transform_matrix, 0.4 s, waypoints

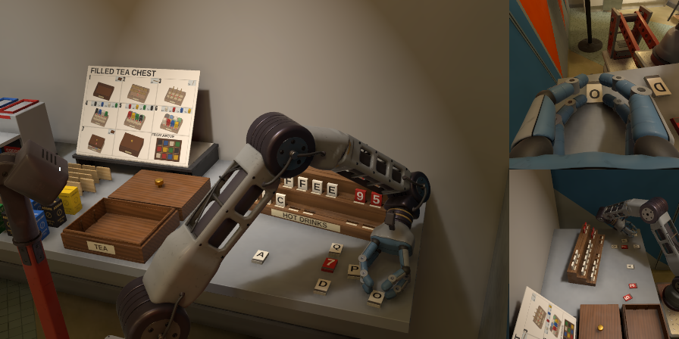R 539 -412 808, -86 12 -49, 14 99 0, 15, tips 18 -15 146, 18 15 146, -18 21 147, -18 -20 147. Base. Camera -333 -499 1510, 83 34 -44, 35 -94 -6
matrix: -0.486 0.139 -0.863 0.539 0.069 0.990 0.121 -0.412 0.871 -0.001 -0.491 0.808; gripper: 0.015; thumb: 0.018 -0.015 0.146; index: 0.018 0.015 0.146; middle: -0.018 0.021 0.147; ring: -0.018 -0.020 0.147
base: 0.000 0.000 0.000

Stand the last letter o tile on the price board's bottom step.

matrix: -0.617 0.106 -0.780 0.552 0.112 0.993 0.047 -0.394 0.779 -0.058 -0.624 0.842; gripper: 0.012; index: 0.018 0.013 0.146; middle: -0.018 0.015 0.146; ring: -0.018 -0.014 0.146
